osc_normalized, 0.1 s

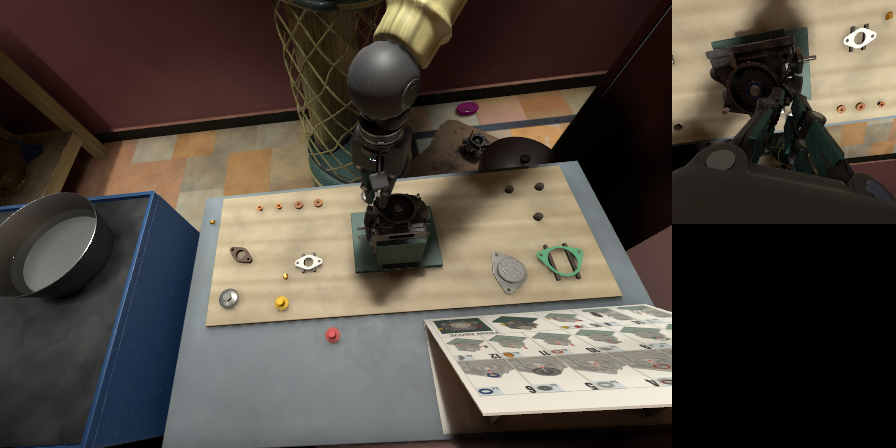R 583 -576 180, 0 0 -100, -94 -33 0, 13. Camera 785 -843 670, -39 29 -87, 74 67 -10

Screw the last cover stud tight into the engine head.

[-0.008, -0.004, 0.001, 0.000, 0.000, 0.183, 0.77]
